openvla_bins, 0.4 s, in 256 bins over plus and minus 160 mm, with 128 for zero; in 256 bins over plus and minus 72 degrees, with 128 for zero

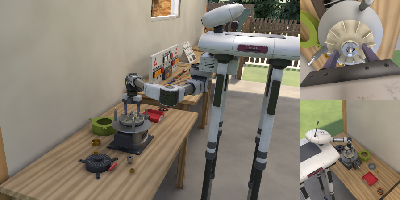R -113 83 1698, -4 94 33, 94 15 -31, 72. Base. Camera 850, 3 -94 -33

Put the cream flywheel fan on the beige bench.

128 137 131 128 128 128 168 128 128 128
